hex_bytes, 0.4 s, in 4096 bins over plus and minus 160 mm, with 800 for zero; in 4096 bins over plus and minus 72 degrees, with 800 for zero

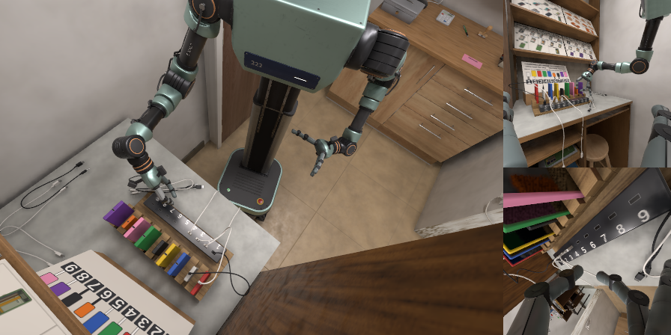R -190 850 263, 44 79 -44, -20 56 81, 59, tips 0 -14 145, 12 104 128, -12 21 147. L 295 801 467, -94 -20 -27, -29 5 96, 126, tips 0 96 132, 12 -103 128, -12 -103 128. Base. Camera 1848, 11 90 43, 99 -12 0

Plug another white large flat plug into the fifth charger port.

A1C9717287388F46CD8858008008008008008008008008007FD7F07F5800800800000800800800800800800800800800800800800
